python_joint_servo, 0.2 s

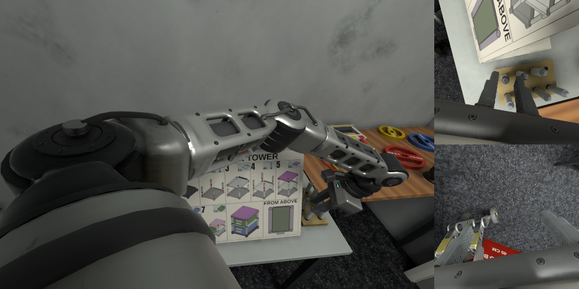R joints -5 110 9 106 110 -88 18, 358 -428 353, 0 0 -100, 0 -100 0, 110. L joints 79 7 -109 49 91 -89 -11, 506 141 100, -22 30 -93, 80 59 0, 26. Torso joints 469. Base. Head 56 40. Camera 88 70 592, 43 63 -64, 83 -56 0
right.servo_j([-0.090, 1.915, 0.163, 1.853, 1.918, -1.536, 0.320])
right.gripper.move(0.110)
left.servo_j([1.386, 0.128, -1.910, 0.849, 1.597, -1.559, -0.187])
left.gripper.move(0.026)
torso.move(0.469)
base.move(0.000, 0.000, 0.000)
head.move(0.976, 0.697)

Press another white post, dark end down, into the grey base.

left.servo_j([1.330, 0.101, -1.912, 0.781, 1.571, -1.515, -0.211])
head.move(0.974, 0.697)
